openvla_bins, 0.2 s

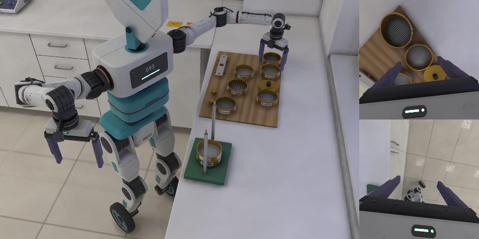R -321 133 1211, 3 73 68, -99 -8 13, 128. L 497 -302 2050, 2 74 68, 72 46 -52, 124. Base. Camera 1265, -3 -73 -68

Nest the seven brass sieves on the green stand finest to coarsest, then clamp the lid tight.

128 128 128 128 128 128 255 130 129 133 128 128 128 248 128 128 128
